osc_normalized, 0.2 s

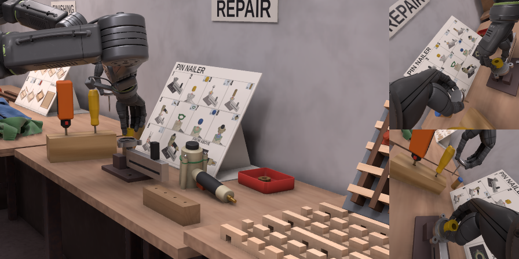R 491 -54 115, 0 0 -100, 67 74 0, 21, tips 13 23 104, 18 55 105, 3 57 105, -10 50 102, -23 53 91. L 514 95 197, 0 0 -100, -88 47 0, 23, tips 13 -21 104, 18 -57 105, 3 -55 105, -11 -49 102, -23 -52 91. Base. Camera -239 -1509 422, 53 82 -19, 84 -54 0

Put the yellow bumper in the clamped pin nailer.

[-0.003, 0.002, -0.003, 0.000, 0.000, 0.000, 0.85, 0.000, 0.000, 0.000, 0.000, 0.000, 0.000, 0.000, 0.000, 0.000, 0.000, 0.000, 0.000, 0.000, 0.000, 0.000, 0.000, 0.000, 0.000, 0.000, 0.000, 0.000, 0.81, 0.000, 0.008, 0.000, 0.000, -0.006, -0.002, 0.000, 0.000, 0.000, 0.000, 0.000, 0.000, 0.000, 0.000, 0.000, 0.000, 0.000, 0.000]
